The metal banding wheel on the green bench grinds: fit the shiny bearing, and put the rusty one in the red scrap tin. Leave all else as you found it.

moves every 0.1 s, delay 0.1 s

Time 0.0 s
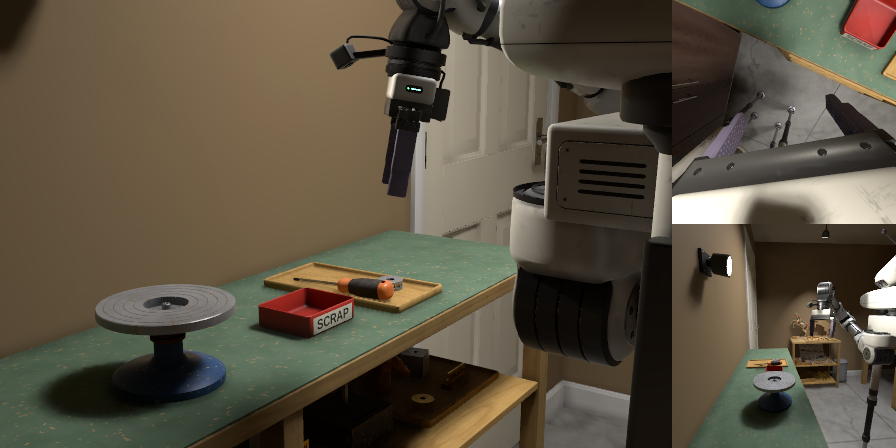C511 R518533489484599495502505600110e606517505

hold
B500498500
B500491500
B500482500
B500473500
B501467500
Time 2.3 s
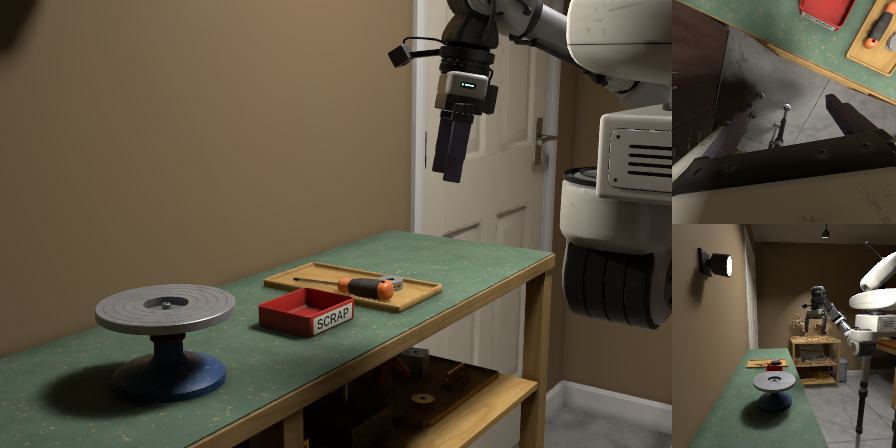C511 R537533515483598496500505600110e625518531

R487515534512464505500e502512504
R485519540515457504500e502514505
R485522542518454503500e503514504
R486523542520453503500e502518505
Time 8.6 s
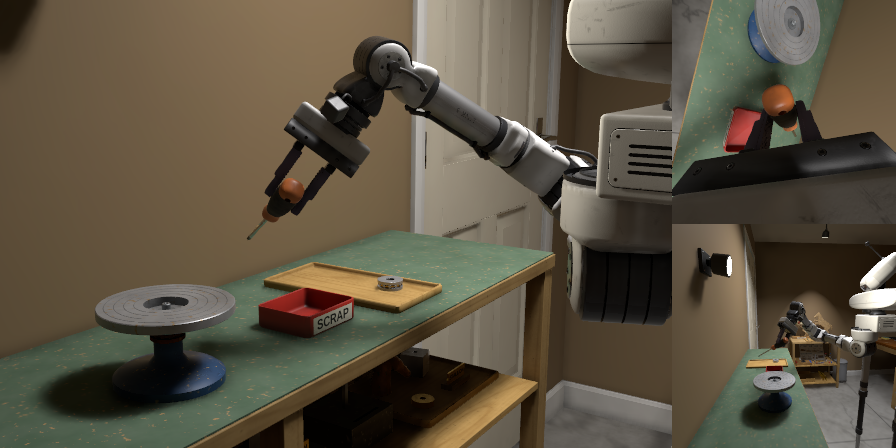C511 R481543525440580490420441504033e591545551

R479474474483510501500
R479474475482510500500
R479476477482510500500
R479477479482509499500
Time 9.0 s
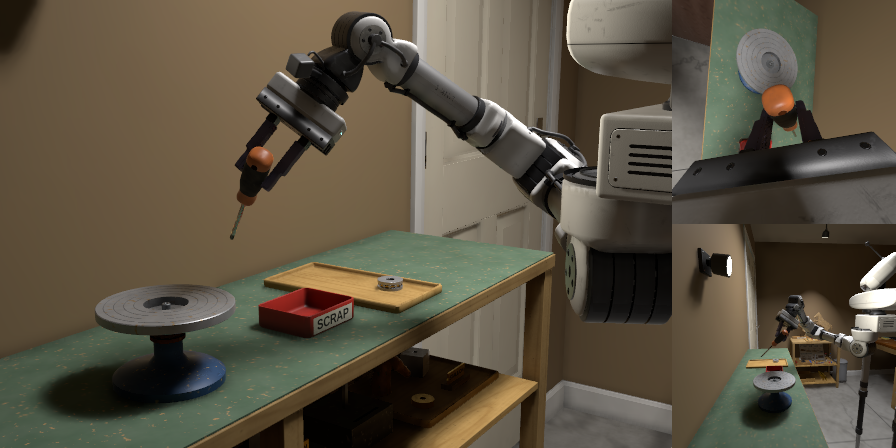C511 R473533514438576480422445530033e581539551

R479481480483509499500
R479483481483509498500
R479486482482509498500
R479488484482509498500
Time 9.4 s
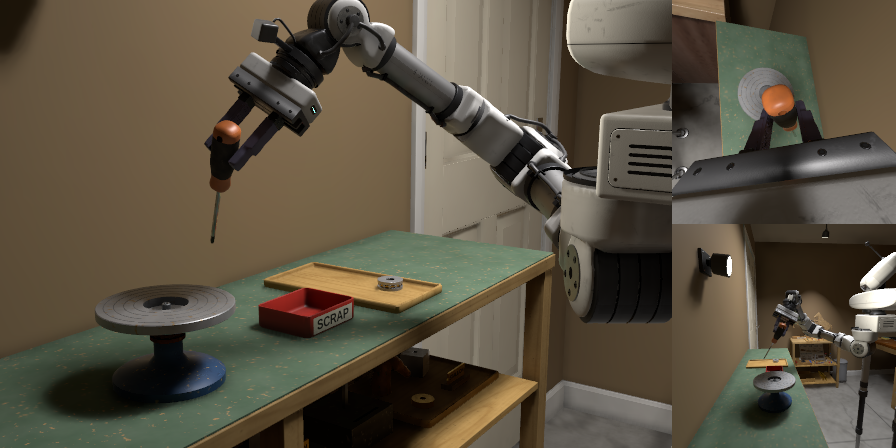C511 R464525506436571470426456552033e573534550

R480492485482509497500
R480495486482508497500
R480498486482508496500
R480501487482508496500
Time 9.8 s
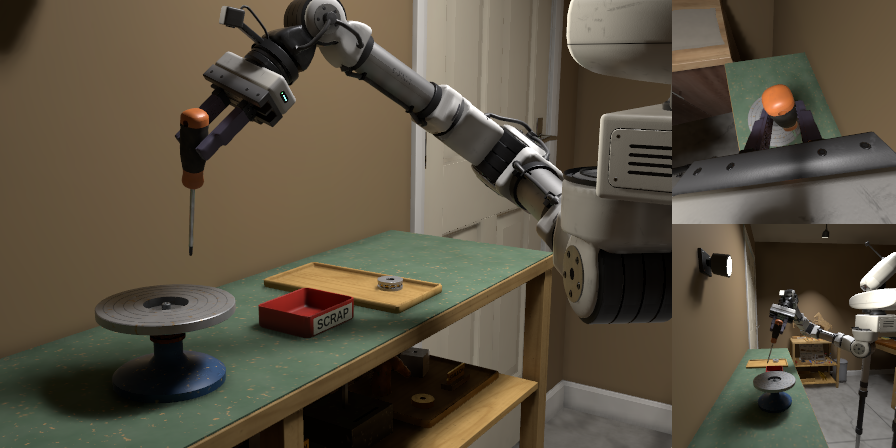C511 R457522501435566462432472567033e565534549

R481503488483507495500
R483504490485506496500
R487504493488505497500
R491503495492503498500
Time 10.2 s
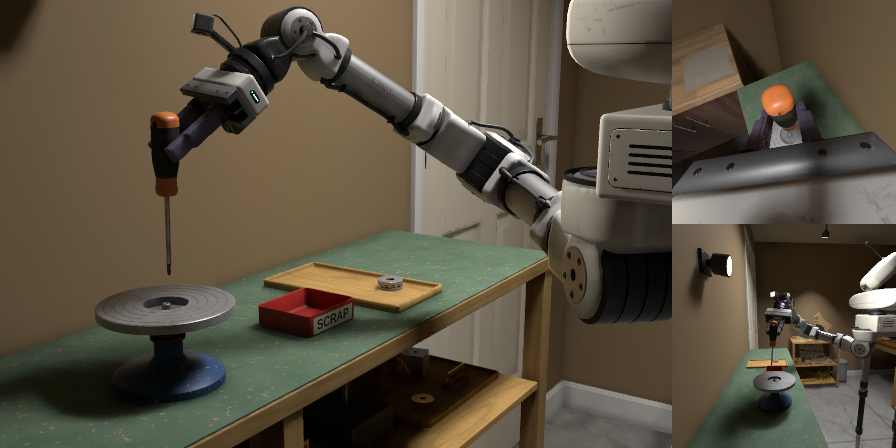C511 R449523496435559453438493578033e560536549

R496501497496501499500
hold
hold
hold
hold
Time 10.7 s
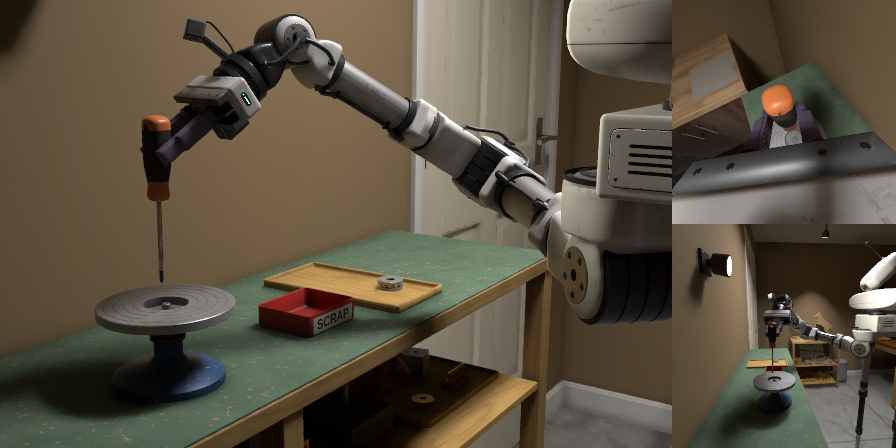C511 R446524495434557451440500580033e558537549

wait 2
R501503499500502500500
R502507498500504499500
R503510497500504499500
R502510498500503499500
R501510498500502500500
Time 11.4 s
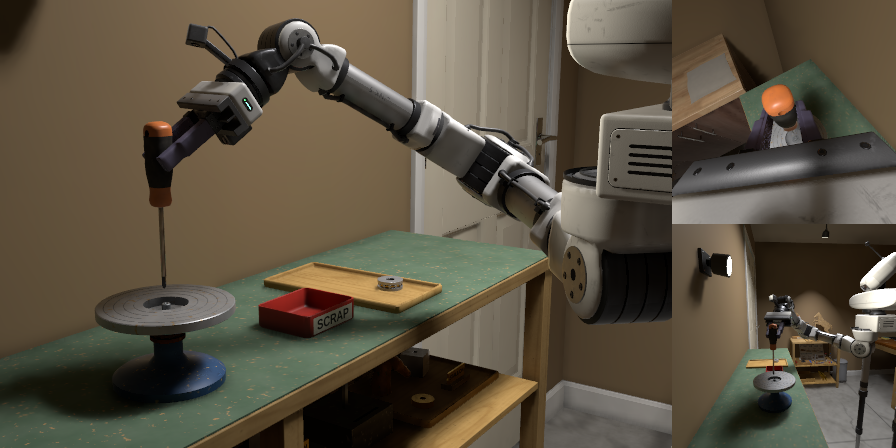C511 R447526494433558453443501582033e560537549

R501508500
R501505500
hold
hold
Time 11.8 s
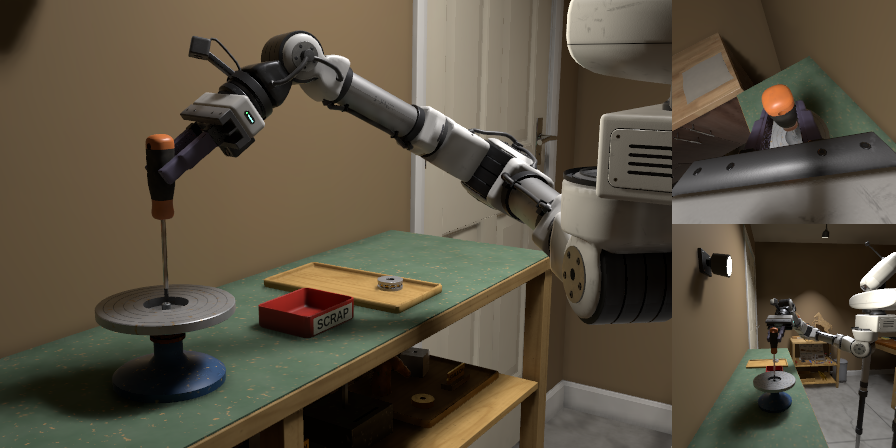C511 R448530494432558455445501583033e562538550

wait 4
R500500499
R499501499
R499502499
R500503499
R500505500
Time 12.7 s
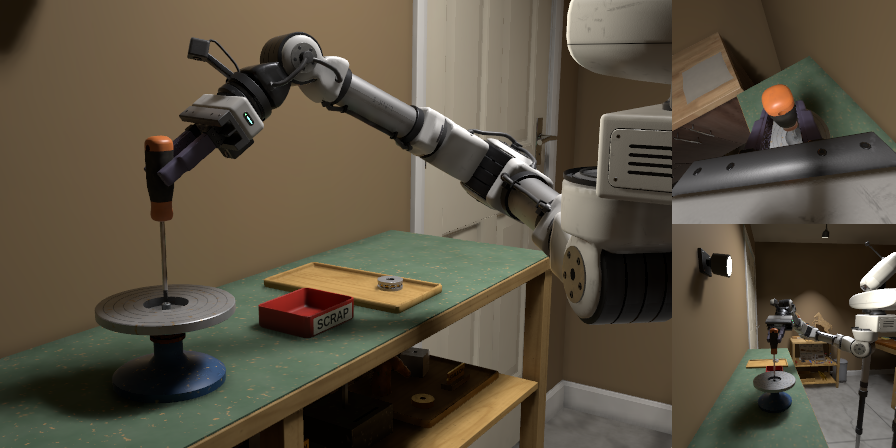C511 R447530494432558454445501583033e561538550

R500506500
R500505500
hold
hold
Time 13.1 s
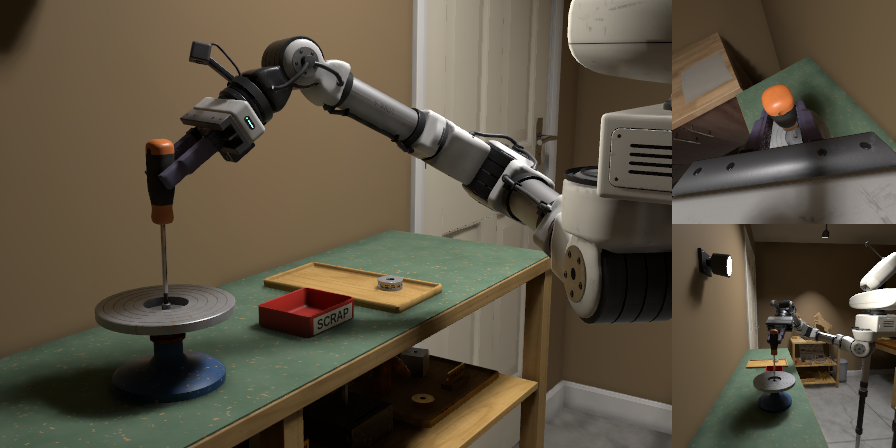C511 R448531494432557455445500583033e562539550

hold
hold
R499505498500493499500
R499505498500485499500
R499505500499480499500
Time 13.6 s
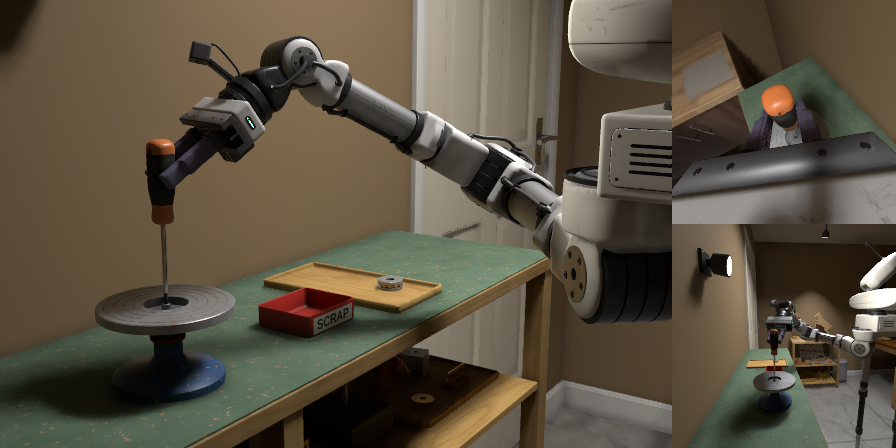C511 R448531494434557451440500580033e561540550

R499504500499480499500
R500504499500480499500
R501504497501480500500
R501504499500479500500
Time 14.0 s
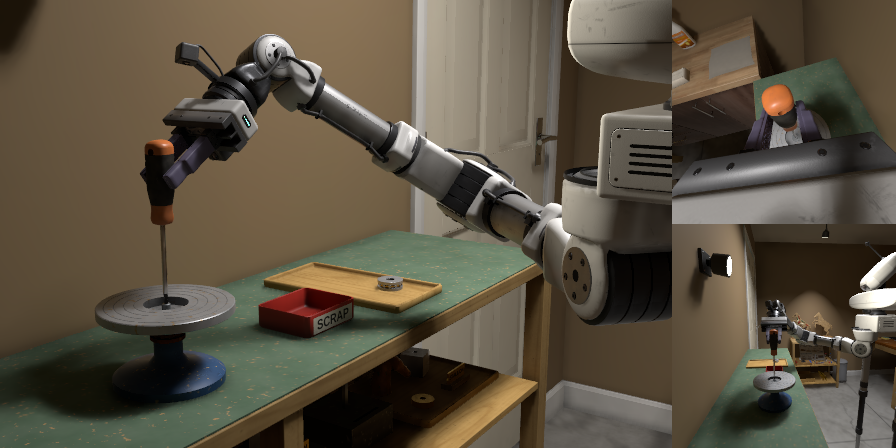C511 R448531494448557437423501564033e552546548

R500504499500479499500
R500504500500479499500
R501504498501479500500
R501504498501479500500
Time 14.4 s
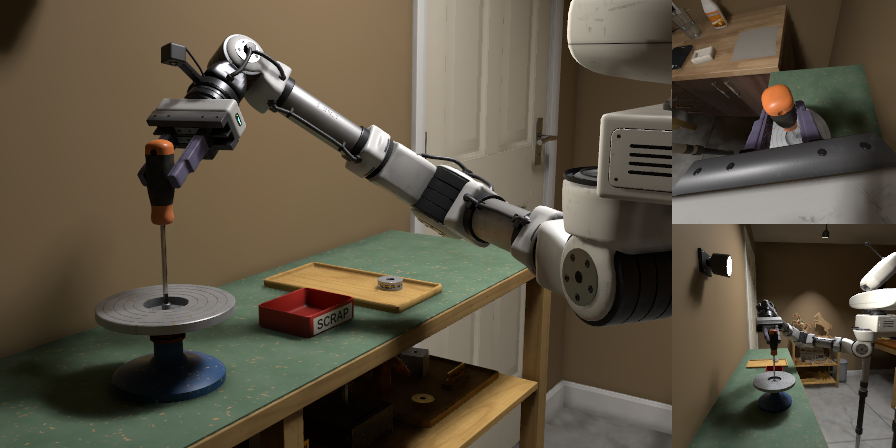C511 R448531493469557424408501538033e543547545

R501504498501479500500
R499504500500479499500
R499503500500481499500
R500497500500488500500
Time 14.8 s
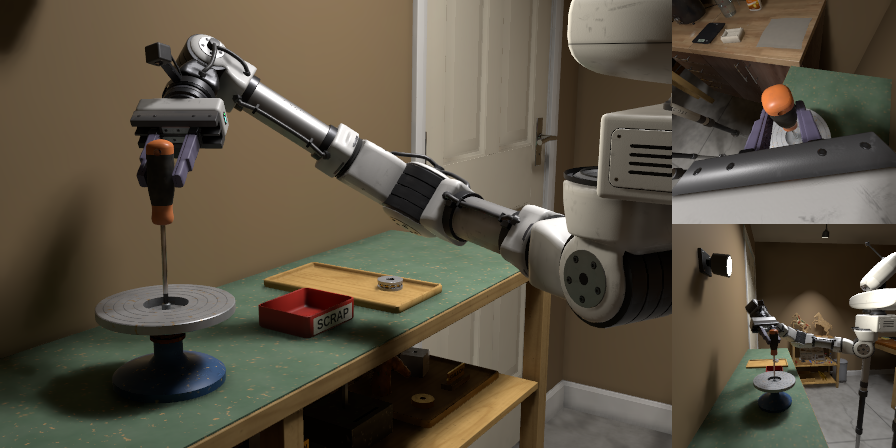C511 R448531493491557418401501511033e532545539

R499490498501495500500
R497483499
R495482499
R496489500
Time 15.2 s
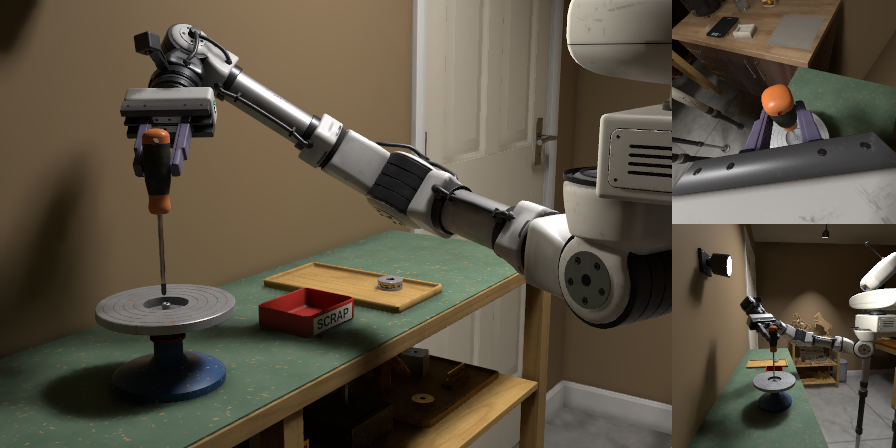C511 R447527493498558418400502504033e526541535

R498496500
hold
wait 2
R500492501
R504483503501500502500
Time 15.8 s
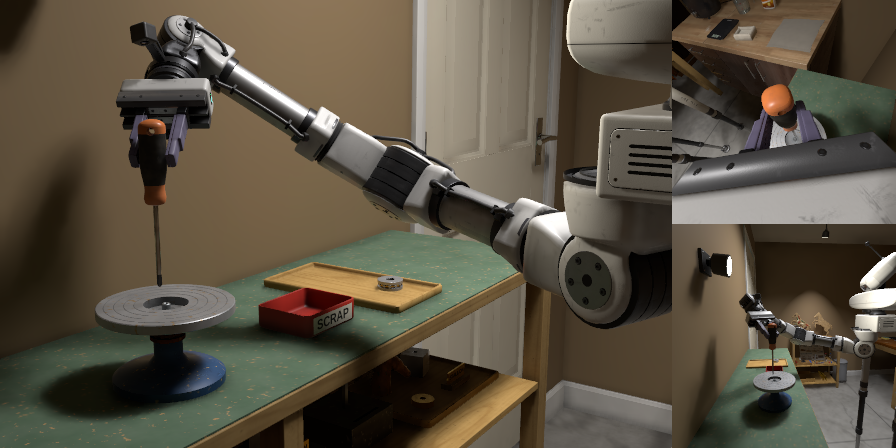C511 R447525493498557418400501504033e525539534

R513478508505499506500
R523480515509498510500e521479511
R529488521512497512500e534480517
R532498522514496513500e542482520
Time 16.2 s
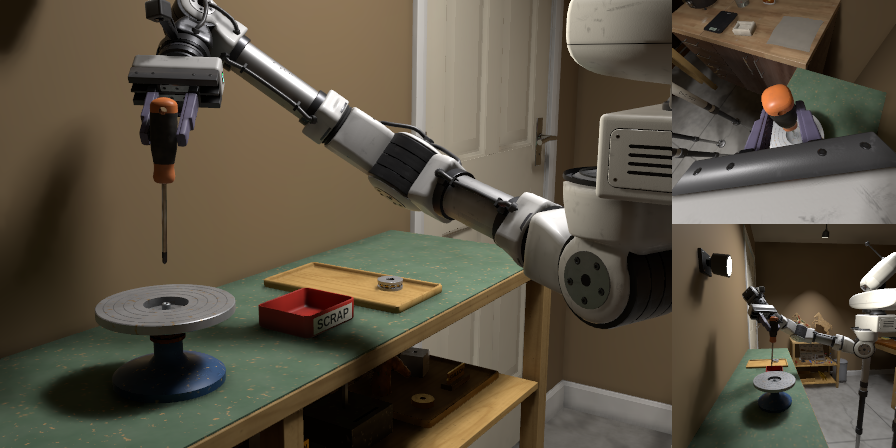C511 R450519495495561421400496503033e528533535

R532506523515495513500e543487519
R531509524515495512500e542495517
R531512525515495512500e541497515
R531516524516494512500e545496514
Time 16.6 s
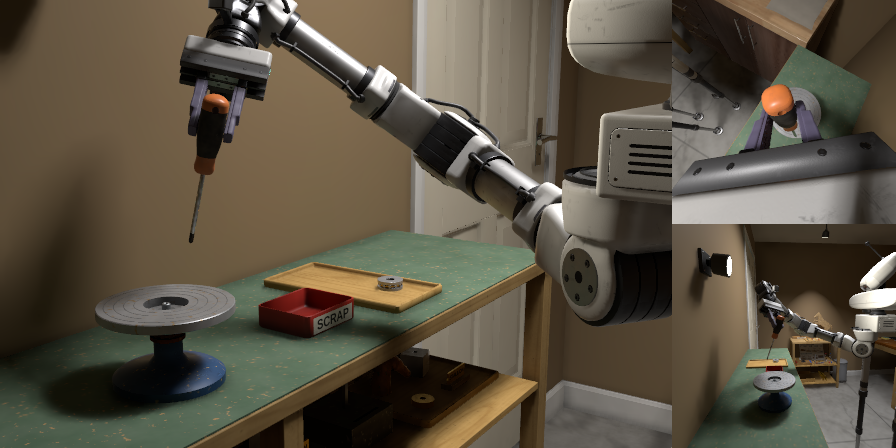C511 R462518504487574434402479495033e545528543

R530519525516494511500e545497512
R528520526516494510500e543503510
R528524529516493510500e545503508
R527526529517493509500e547504506
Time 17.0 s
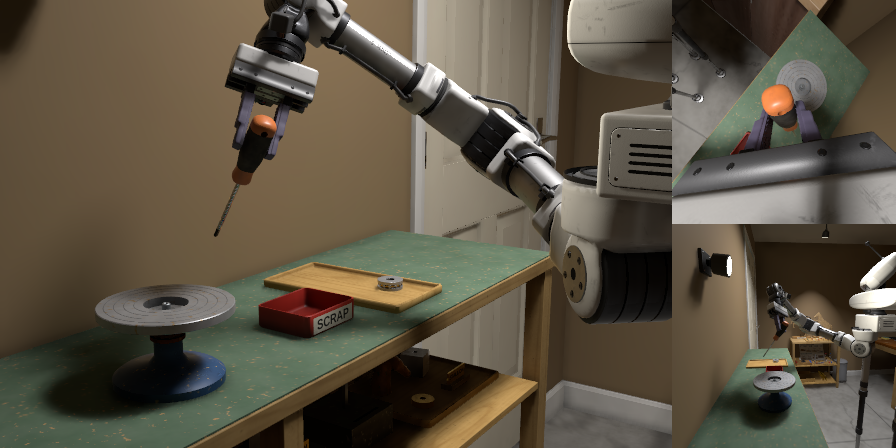C511 R475525513479584450408466482033e563528548

R528529529518493509500e544508505
R525530529518493508500e540516504
R524531531518493507500e538520503
R523531533518493506500e537520501
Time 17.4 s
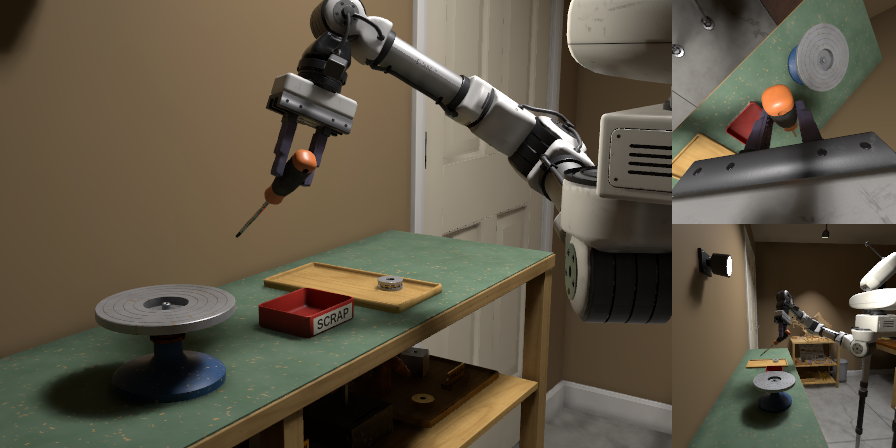C511 R486536525472591469415461464033e581531550

R524531536518492506500
R523530537518492505500
R522531538518493505500
R521531539519493504500
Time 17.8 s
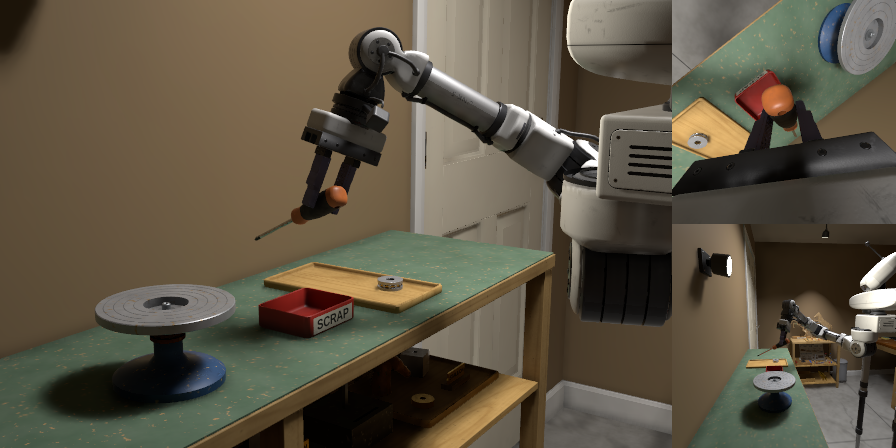C511 R497550540465593491424466444033e595540549

R521531540519493503500
R520529541519493502500
R520530543519493502500
R519530545519493501500
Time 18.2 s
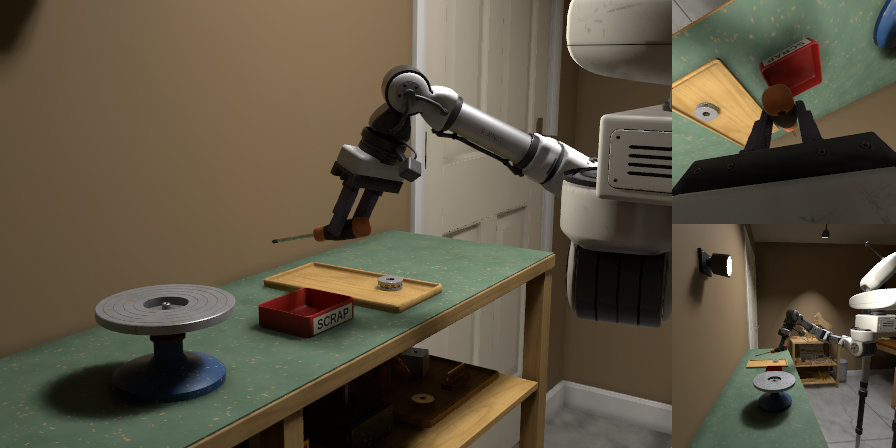C511 R505563556461591511432480429033e608550546

R518534544517494501500
R516538540515495500500
R512539530509497500500
R507537520504499500500
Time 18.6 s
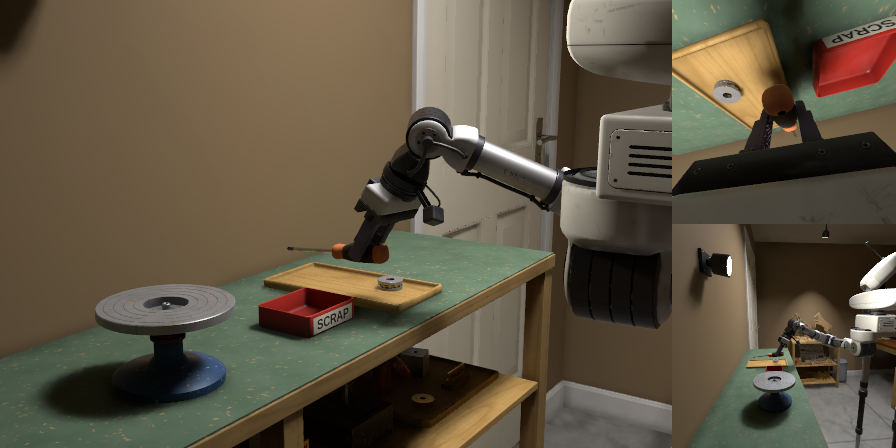C511 R513577573458586529439497421033e619561541

R503529511
R501520505
R501513501
R501510500
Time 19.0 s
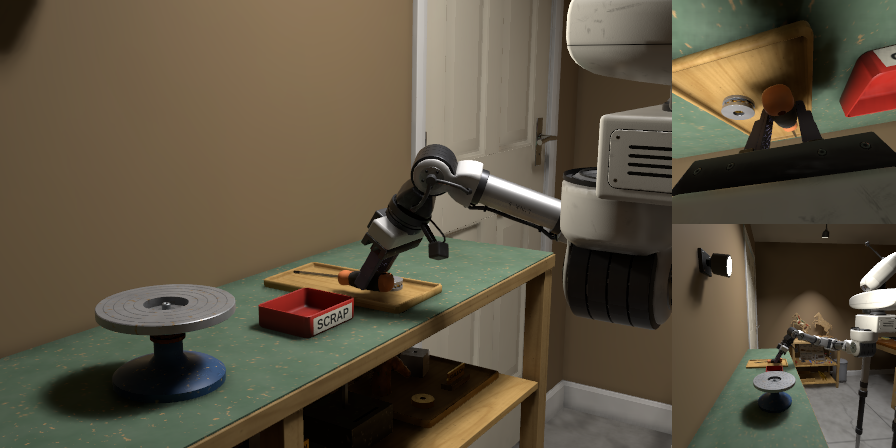C511 R515589579458585531440500420033e622568539

R500506499
hold
hold
R500501500500500500510
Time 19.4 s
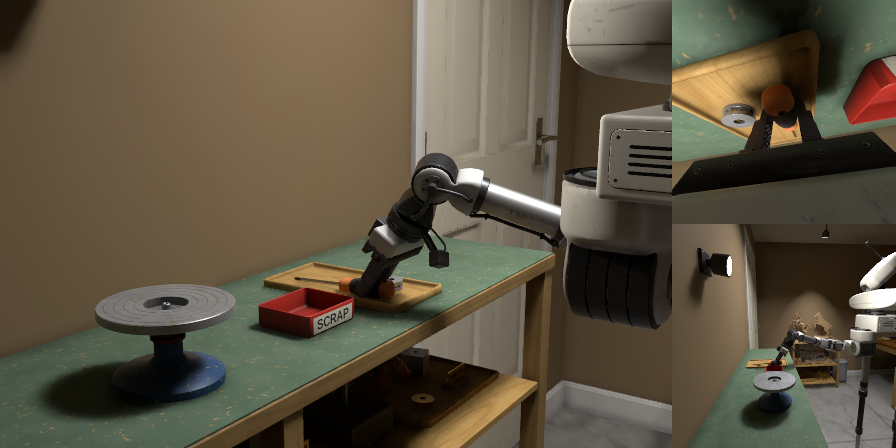C511 R515591579458585532440500420033e622569538

R500501500500500500508
hold
hold
hold
hold
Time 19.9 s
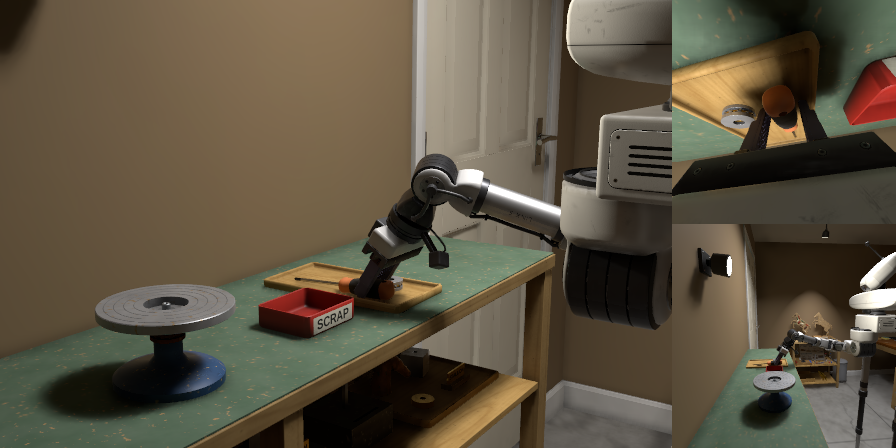C511 R515592579458585532440500420041e622569538

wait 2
R502492498
R505483495500501500500e502494500
R505469489496507502500e499486503
R502461483491516504500e493481507
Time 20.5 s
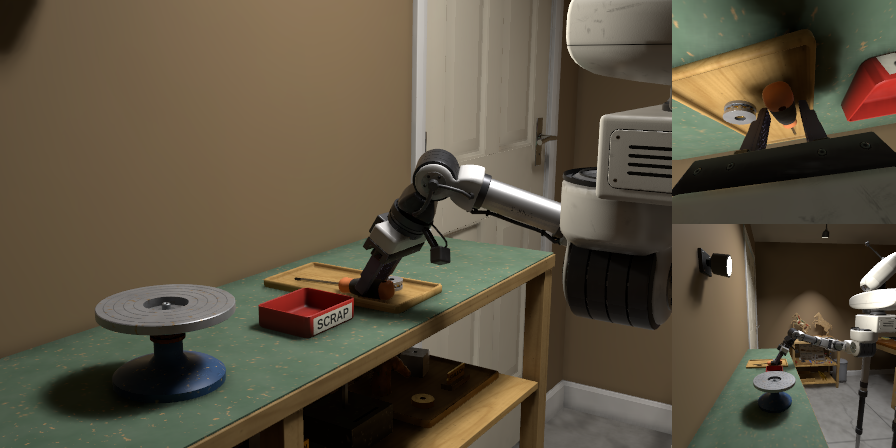C511 R516589578458585532439500421041e623568538

R491461477484529507500
R480468474478540509500
R472474473475547510500
R471476473475549510500
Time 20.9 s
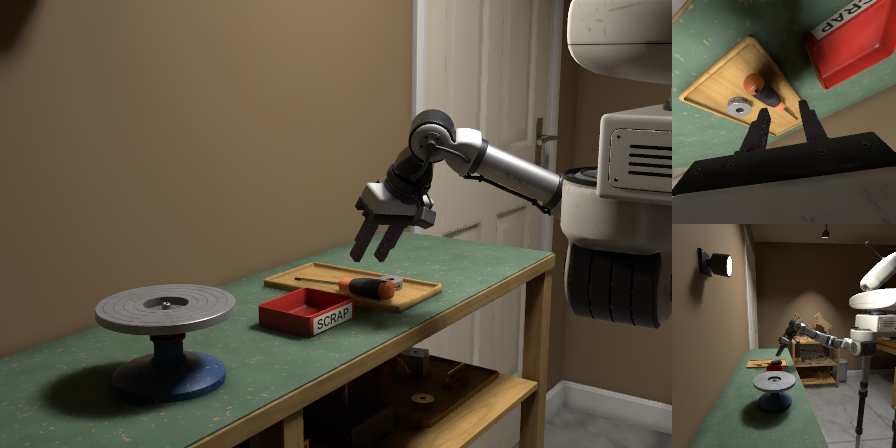C511 R513574570462588529416480449041e617560542

R471478471477550509500
R472481470478551509479e466465510
R471485469479551508500e466463507
R472488469480551508500e466468505
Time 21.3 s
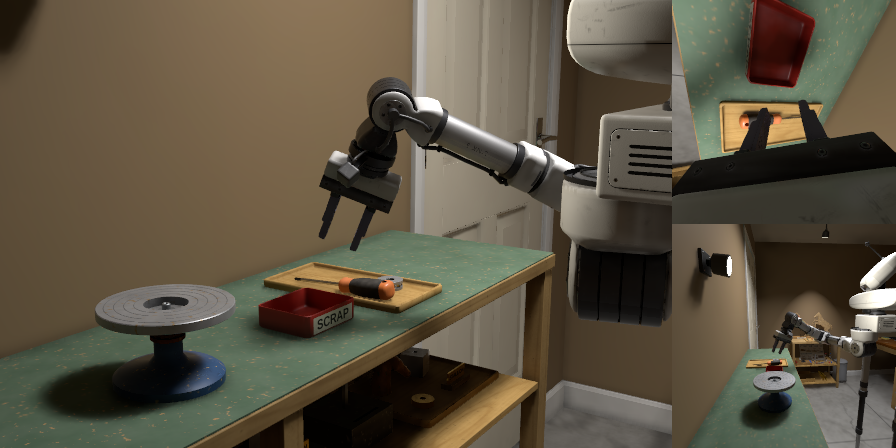C511 R503566560468591525407464512041e601549549

R471491467480552507500e466463501
R471493466481553506500
R472495465482553506500
R472496465483553505500
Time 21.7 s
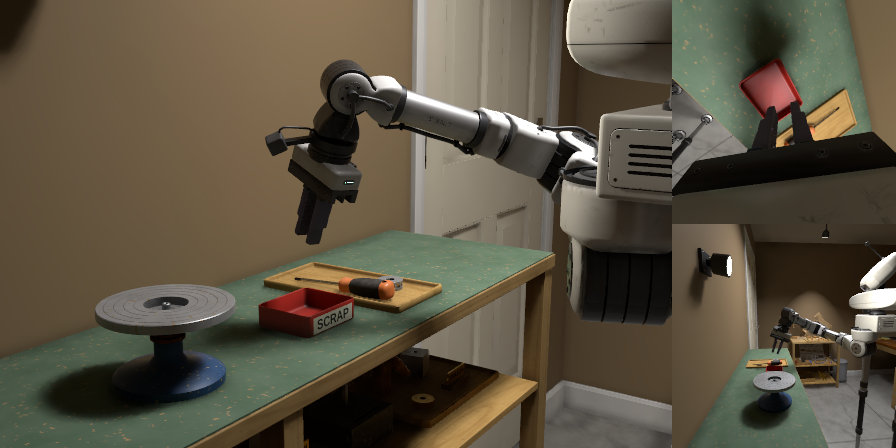C511 R491561548475595520445469577020e587534550

R472498465484553504500
R471499463485553504500
R471501462486554503500
R472501463487555502500
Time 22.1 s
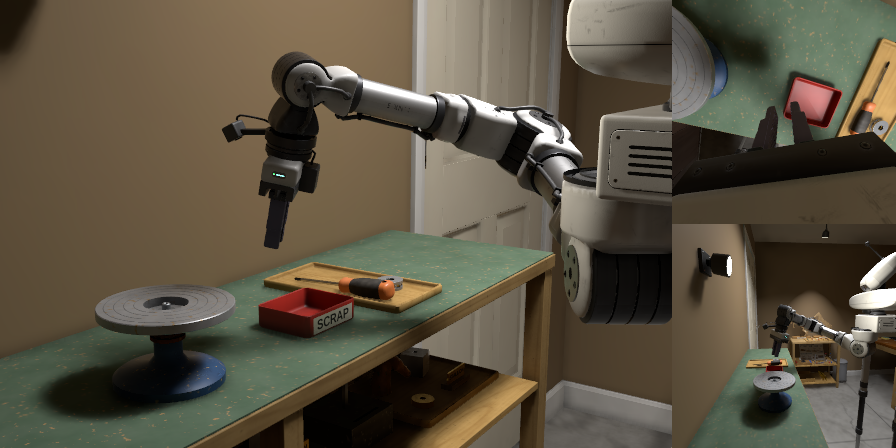C511 R478560532482598514523491597020e571527548

R472501463488555501500
R472501463489555500500e457493487
R471501462490555499500e456497486
R471502463491555499500
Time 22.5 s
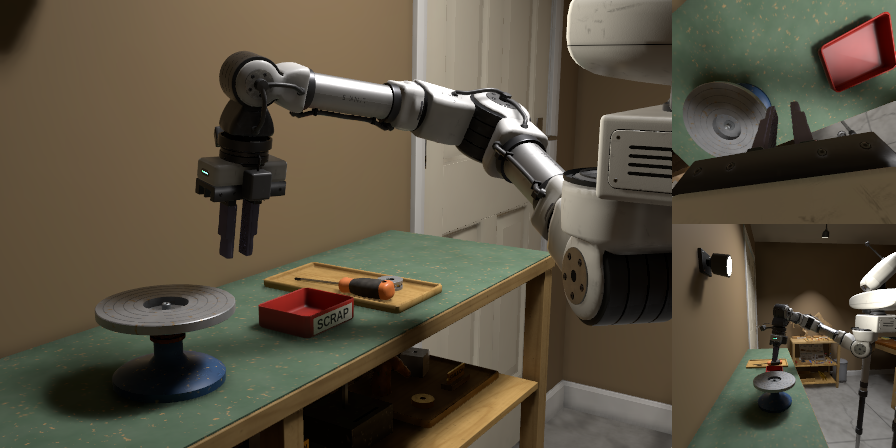C511 R466560517489599508583504555020e555521543

R472501463493555498500
R473501464494554497500
R476504468495547497500
R480507474496538498500
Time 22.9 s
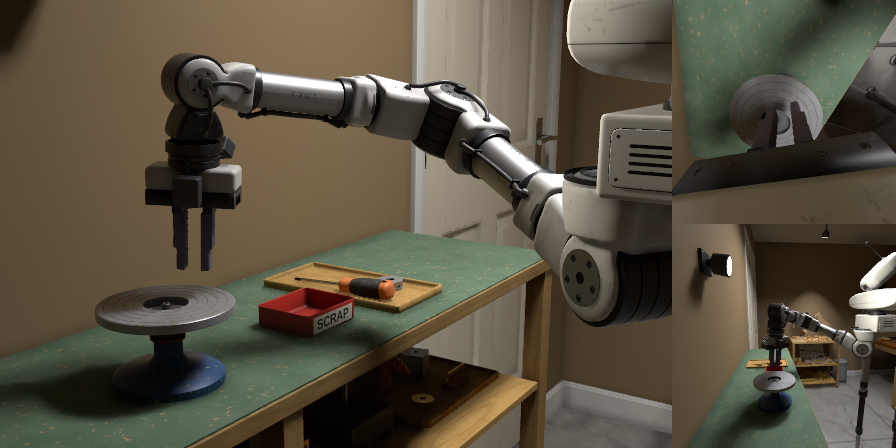C511 R456561504496600504600504491020e538517535

R488511484497525499500
R494514492499513499500
R498511498
hold
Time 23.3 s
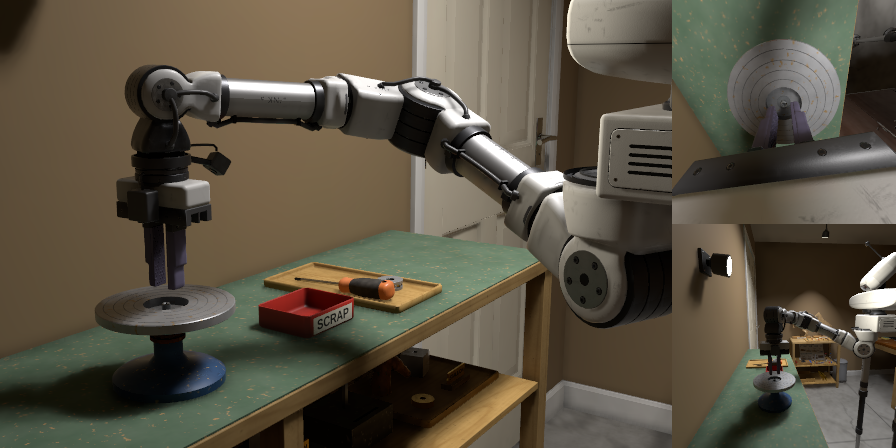C511 R449565495500600500584500446020e531516531

R500500500
hold
hold
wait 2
R500501500500503500500
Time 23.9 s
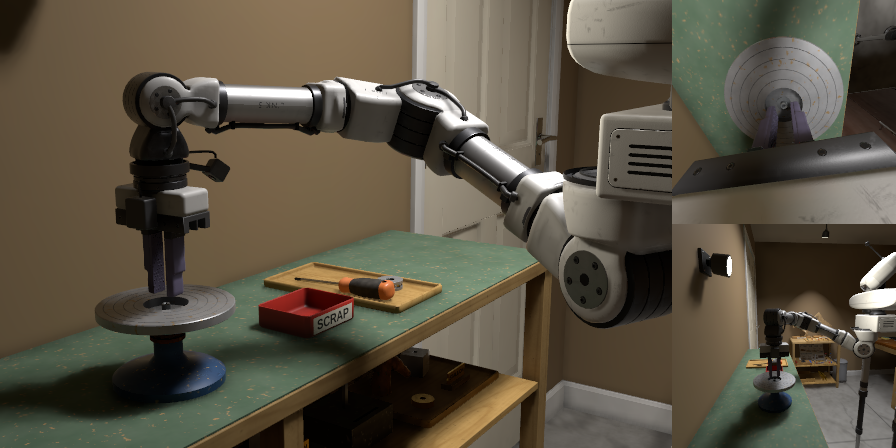C511 R449566494500600500584500446020e531516531

R500502500500506500500
R500503500500510500500
R500504500500513500500
R500505500500515500500
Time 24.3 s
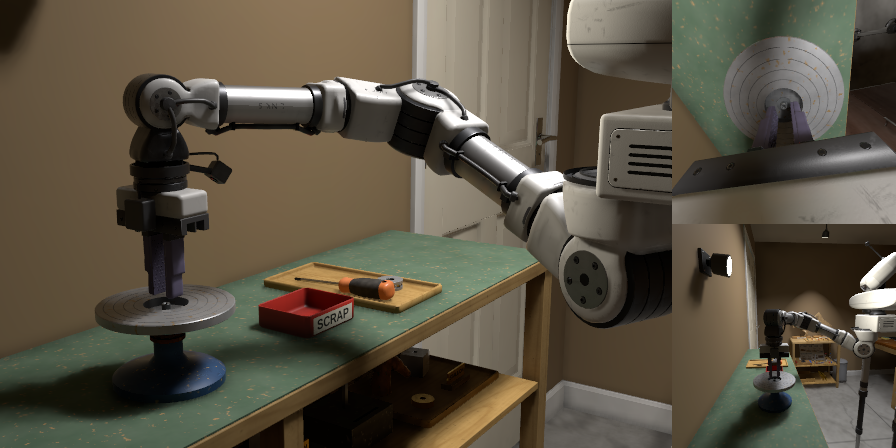C511 R448567494500600500580500440020e531516530

R500506500499514500500
R500507500499510500500
R500508500500505500500
R500506500
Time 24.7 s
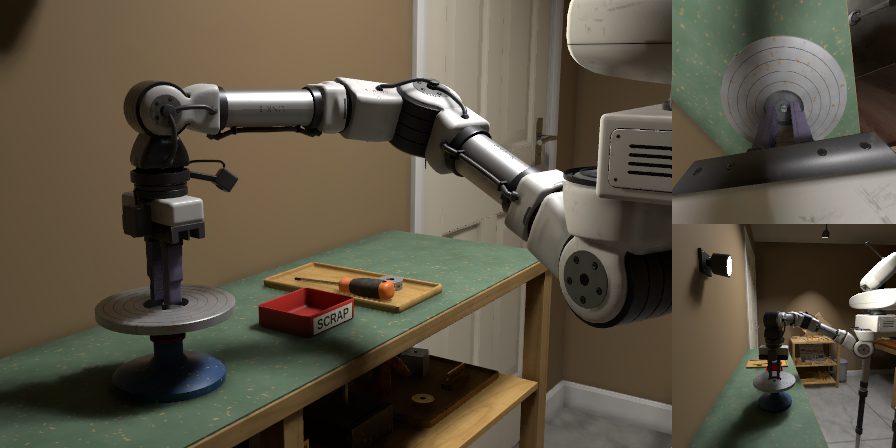C511 R448569495500600499567500426020e531516531

hold
hold
R500500500500500500488
hold
hold
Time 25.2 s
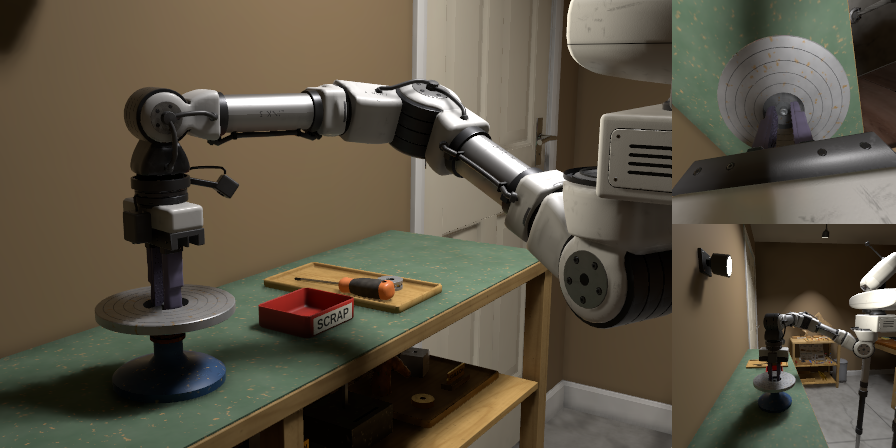C511 R449570494500600500567500425020e531516531

hold
R500500500
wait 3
R500500500500477500500e499510504
R500500500500454500500
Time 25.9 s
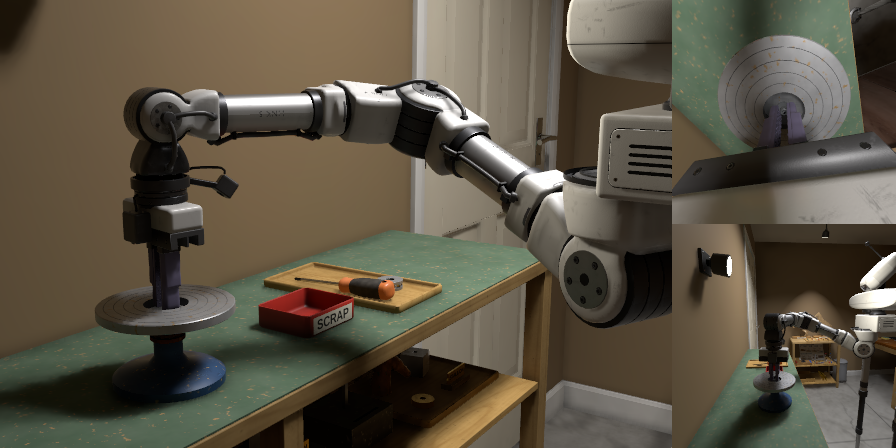C511 R448570495500600500566500425010e531516531

R500500500500441500500
R500500500500440501500
R500500500500440501500
R500500500500440500500
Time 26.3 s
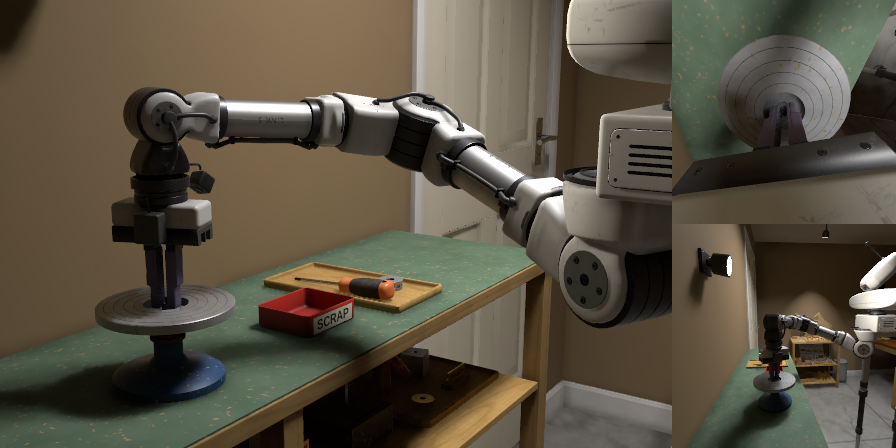C511 R448570495500600500599500486011e530522532

R500500500501439500500
R500500500501439500500
R500500500500440501500
R500499500500440500500e497513502
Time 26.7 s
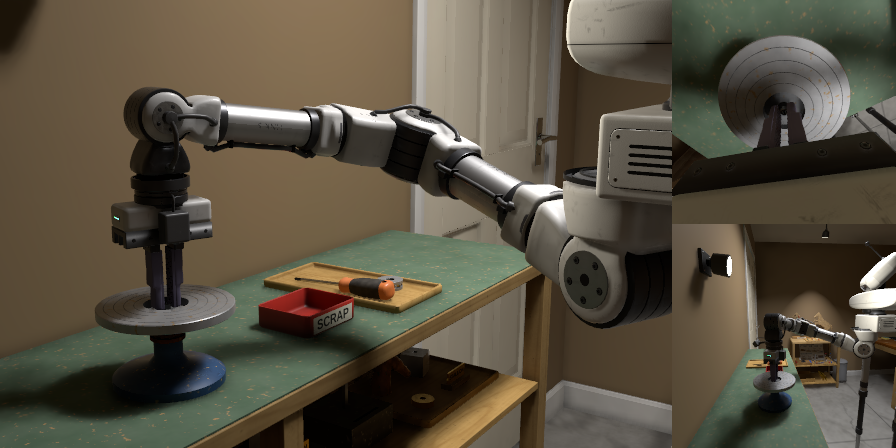C511 R448570495500600500577500564011e529526533

R500499500500440500500
R501499500501439500500e499503500
R501499500501439501500e502495500
R501499501501440500500
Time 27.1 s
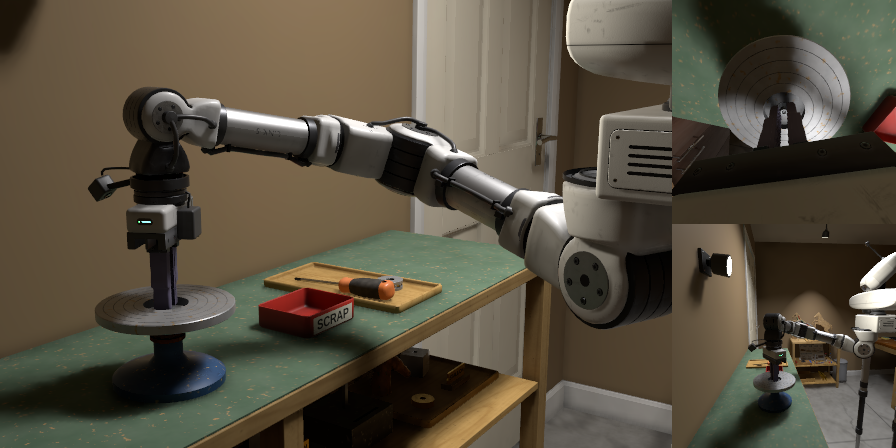C511 R448570494500600500504500600011e528530534

R500499501500440500500
R500499501500440500500e501498500
R500499501500440500500
R500499501501440500500
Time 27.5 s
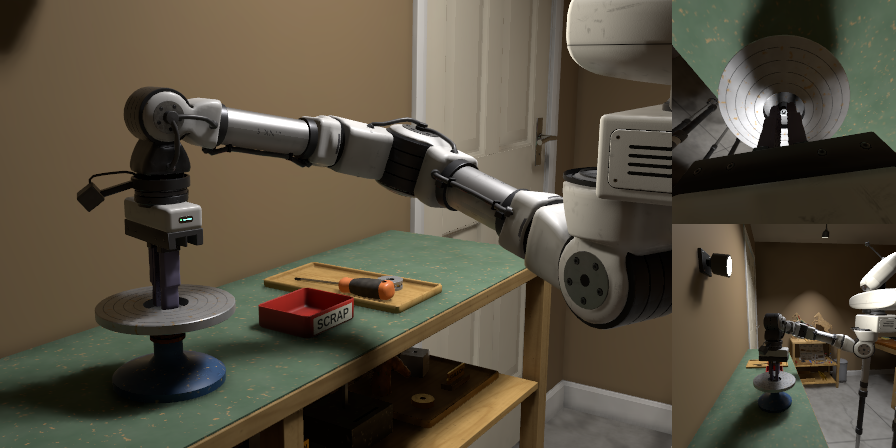C511 R448570494500600499436500577011e528530534

R500499501501439500500
R500499501501439501500e502494500
R500499501501440501500
R500499501501440500500
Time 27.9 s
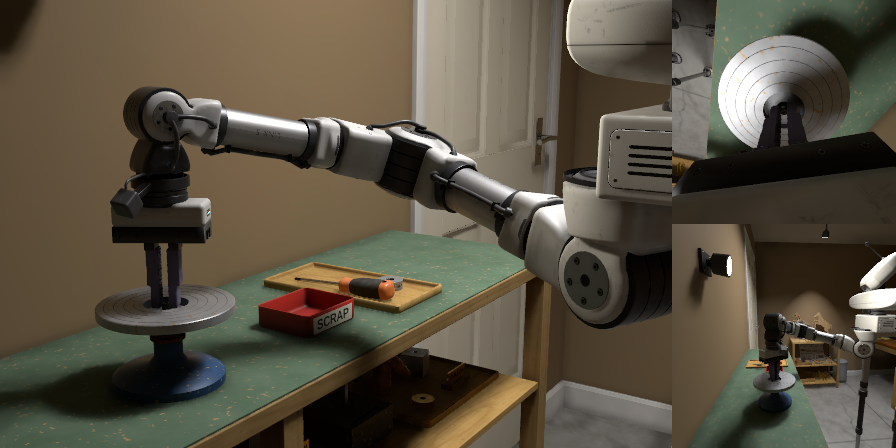C511 R448570494500600500400500505011e528531534

R500500500501440500500
R500500500500439500500e501494499
R501500500500439500500
R501500500501440500500
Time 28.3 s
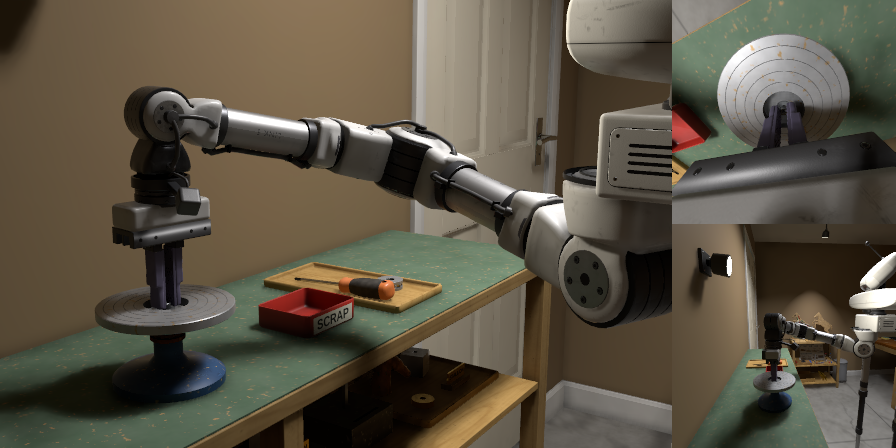C511 R448570495499600499437499422011e528531534

R501500500501440500500
R500500500501447500506
R500500501500486500500
R500500501500529500500
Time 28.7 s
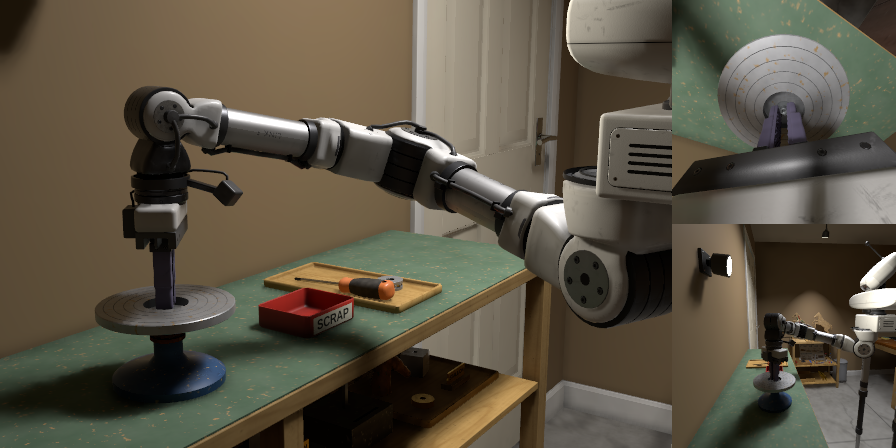C511 R448570494499600500512500401011e527532534

R500500501500555500500
R500500499500560500500
R501500499499560500500
R500500500499560500500
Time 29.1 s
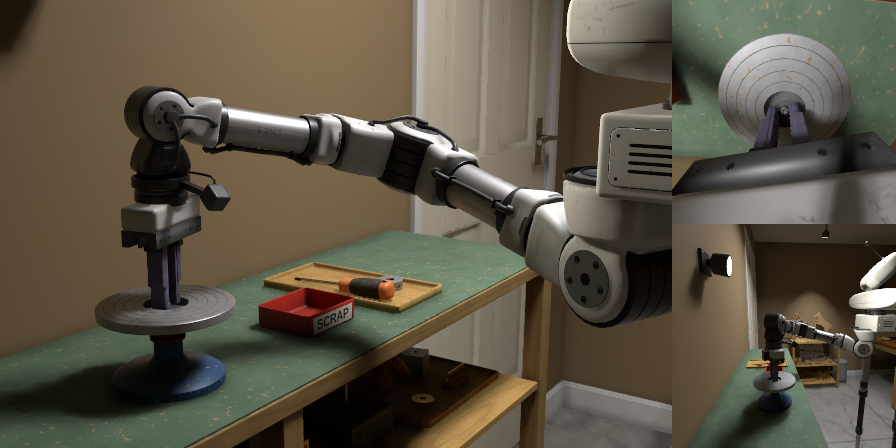C511 R448570495499600500458500409017e528529534

R500500500499560500500e504485497
R500500500499560500500
R500499500499561500500
R500499500499561500500
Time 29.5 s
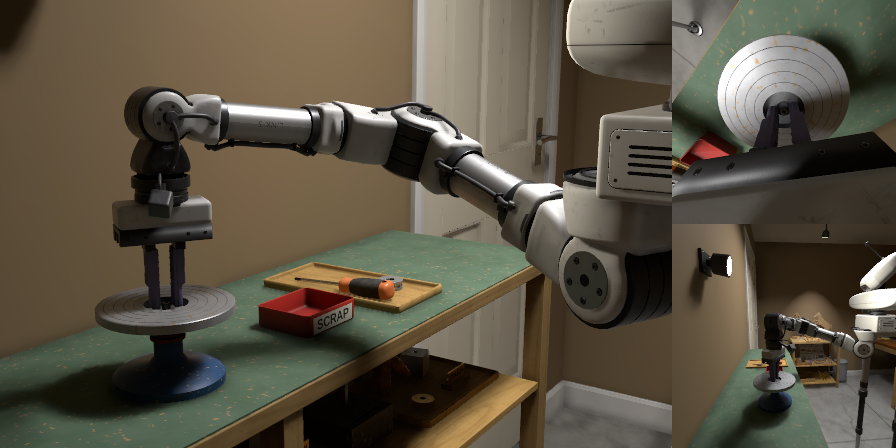C511 R448570495499600500405499470017e529524533

R500500500499560499500
R500500500500560500500
R500500500500560500500e500499500
R500500500500561500500
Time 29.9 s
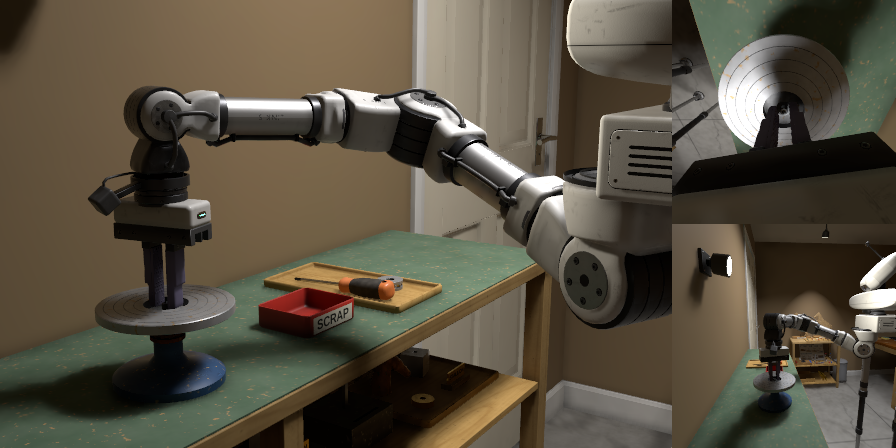C511 R448570495500600500414500551017e531519531

R500501500499561500500e500504502
R500500500500560500500e500502501
R500500500499560500500
R500500500499560500500e500501500
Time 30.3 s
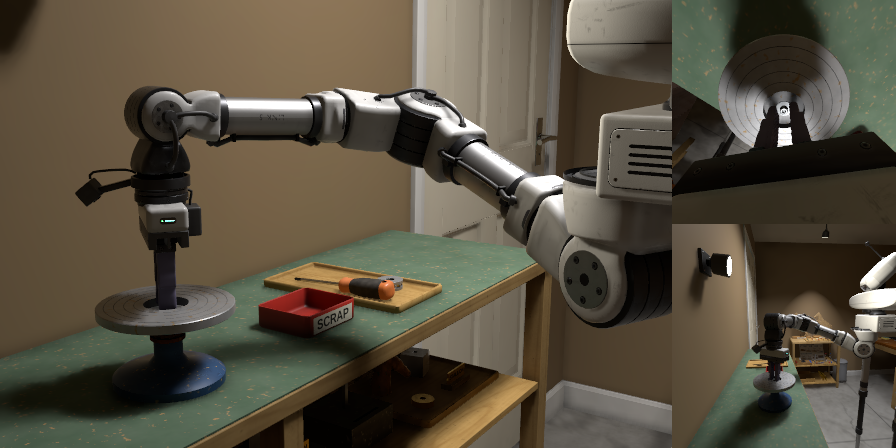C511 R448570495500600500480500598017e530520532

R500500500500561500500e500501500
R500500500500560500500
R500499500500560500500e499500500
R500500500499560500500
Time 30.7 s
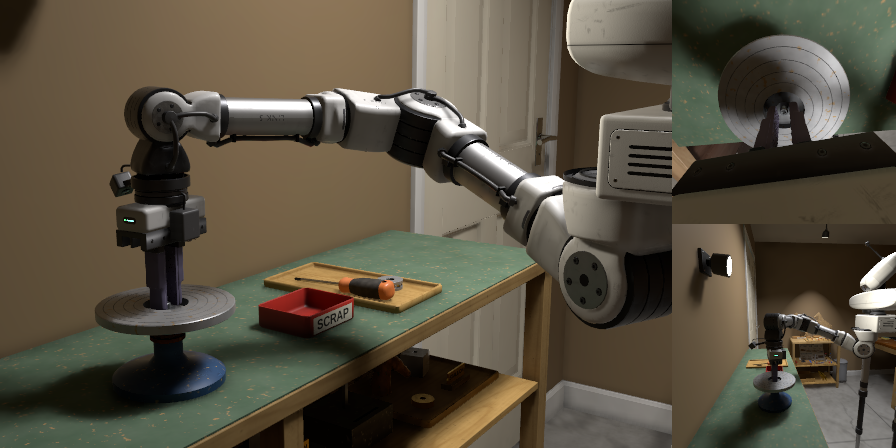C511 R448570495499600500550500586017e531519532

R500501500499561500500e499504501
R500500501500561500500e499502500
R500500500499560499500
R500500500499560499491
